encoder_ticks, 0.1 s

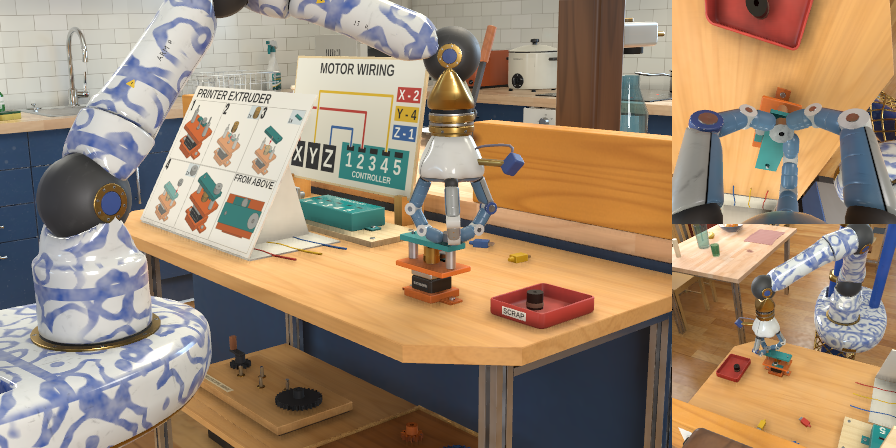R joints -3 36 -54 95 31 66 145, 447 -273 85, 0 0 -100, -91 41 0, 18, tips 0 -18 131, 14 3 131, -10 15 131. Torso joints 478. Base. Camera -508 -945 375, 72 66 -22, 68 -74 -3
2011,2452,1429,3130,2402,2798,3699,18,0,-18,131,14,3,131,-10,15,131,478,0,0,2048

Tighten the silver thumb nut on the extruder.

2019,2443,1448,3127,2387,2796,3629,19,0,-20,131,15,3,130,-12,15,131,478,0,0,2048
